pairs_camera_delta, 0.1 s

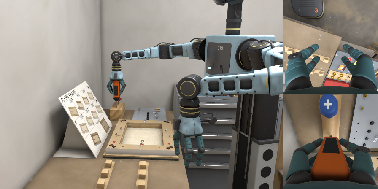R -158 -16 1646, -2 98 22, 100 3 -5, 37, tips 19 -26 130, 19 28 130, -19 25 131, -19 -27 130. L 142 192 817, -1 97 22, 24 22 -95, 59, tips 18 38 131, 19 -38 131, -19 -38 131, -19 38 131. Base. Camera 503, 1 -98 -22

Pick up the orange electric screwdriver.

R: position x=+3 y=-46 z=-13 rotation rx=+0.0 ry=+0.0 rz=+0.0 grip=-15 thumb thumb_x=-1 thumb_y=+12 thumb_z=-3 index index_x=+0 index_y=-11 index_z=-3 middle middle_x=+0 middle_y=-21 middle_z=-7 ring ring_x=+0 ring_y=+10 ring_z=-3 | L: position x=+1 y=+0 z=+0 rotation rx=+0.0 ry=+0.0 rz=+0.1 grip=+1 index index_x=+0 index_y=-1 index_z=+0 middle middle_x=+0 middle_y=+0 middle_z=+0 ring ring_x=+0 ring_y=+0 ring_z=+0 | base forward=+0 left=+0 turn_left=+0.0
